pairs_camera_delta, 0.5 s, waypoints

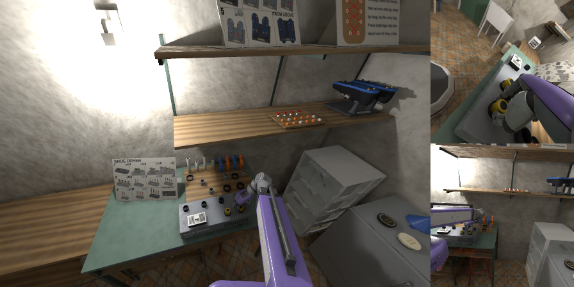R 149 380 844, 0 80 60, -97 14 -19, 20, tips 15 28 121, 23 62 123, 6 63 122, -8 29 64, -18 31 57. Base. Camera 923, 0 -80 -60

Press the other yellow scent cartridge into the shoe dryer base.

position x=+1 y=+10 z=+7 rotation rx=+0.1 ry=+0.2 rz=-0.2 grip=-16 thumb thumb_x=+4 thumb_y=+36 thumb_z=-17 index index_x=-2 index_y=-18 index_z=-6 middle middle_x=-1 middle_y=-18 middle_z=-9 ring ring_x=+0 ring_y=+0 ring_z=+0 little little_x=+1 little_y=+0 little_z=+1 | base forward=+0 left=+0 turn_left=+0.0
